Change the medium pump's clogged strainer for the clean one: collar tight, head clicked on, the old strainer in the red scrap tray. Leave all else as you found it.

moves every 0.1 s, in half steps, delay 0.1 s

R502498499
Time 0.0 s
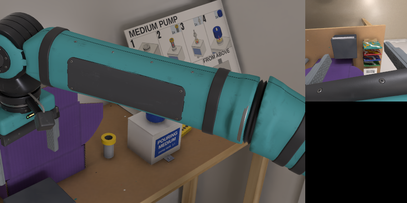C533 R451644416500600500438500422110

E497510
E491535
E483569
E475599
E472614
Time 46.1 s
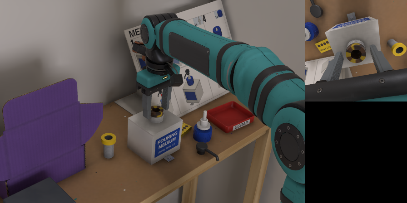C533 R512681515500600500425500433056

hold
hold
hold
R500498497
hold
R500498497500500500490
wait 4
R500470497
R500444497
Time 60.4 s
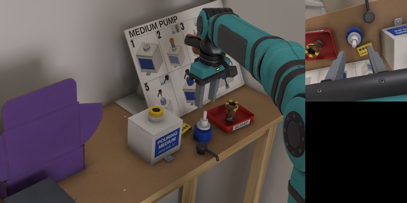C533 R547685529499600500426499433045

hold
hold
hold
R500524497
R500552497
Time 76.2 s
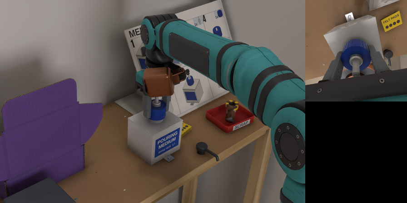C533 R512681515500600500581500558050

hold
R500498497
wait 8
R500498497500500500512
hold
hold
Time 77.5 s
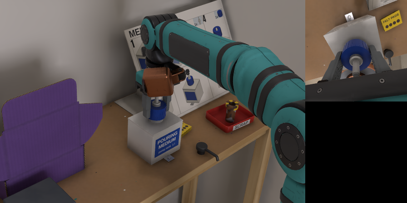C533 R512681515500600500581500558062

hold
R502496497500484500500
R501496498500442500500
R501498498500402500500
R500498497500374500500
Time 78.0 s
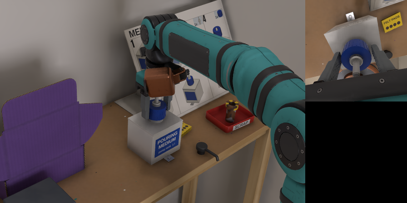C533 R512681515500600500564500577062

R500498497500364500500
R501496497500362500500
R501496497500362500500
R500498498502362500500
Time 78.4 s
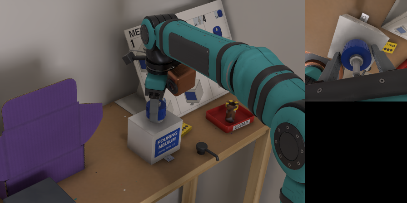C533 R512681515500600500500500600062

R500498498502362500500
R499496497502362501500
R500496496500362500500
R500496497500362500500
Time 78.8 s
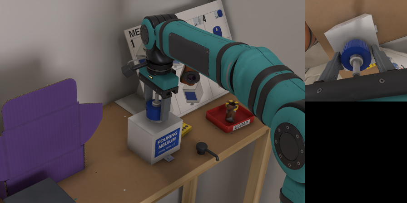C533 R512681515500600500428500569062

R500496497500362500500
R501496497501362502500
R501496498500362502500
R502496498502362502500
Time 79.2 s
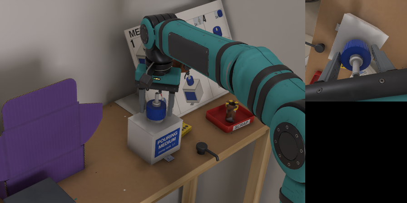C533 R512681515500600499400500496062

R500498498502362500500
R501498498502362501500
R499498497500362500500
R500496497500362500500
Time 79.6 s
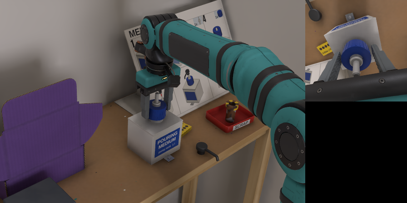C533 R512681515500600500433500425062

R500496497500362500500
R501496497501362502500
R502496498500368502500
R500496498500388502500
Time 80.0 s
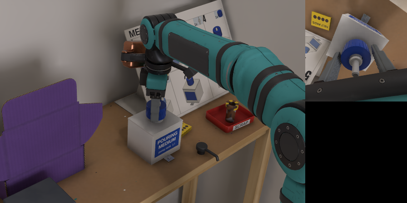C533 R512681515500600500507500400062

R500498498500416500500
R501498498500450500500
R500498496498478499478
hold
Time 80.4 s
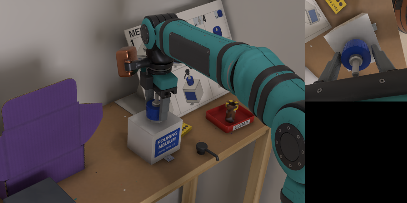C533 R512681515500600501552501414062

hold
hold
R500498496500518500500
R500498496500558500500
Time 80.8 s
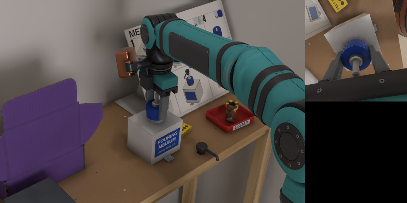C533 R512681515500600500553500415051

R500498496500600500500
R502498496500628500500
R501498496500638500500
R500498496500640500500
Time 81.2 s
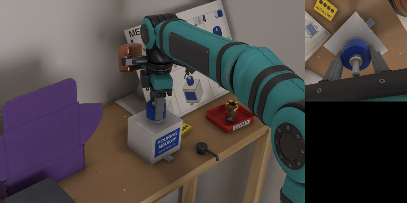C533 R512681515500600500501500400051

R500498496500640500500
R501498496500640500500
R501498497500640500500
R500498497500640500500
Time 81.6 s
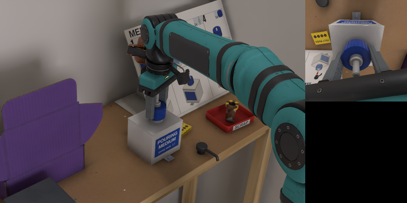C533 R512681515500600500422500437051

R500498497500640500500
R501498498500640500500
R501498496500640500500
R500498496500638500500
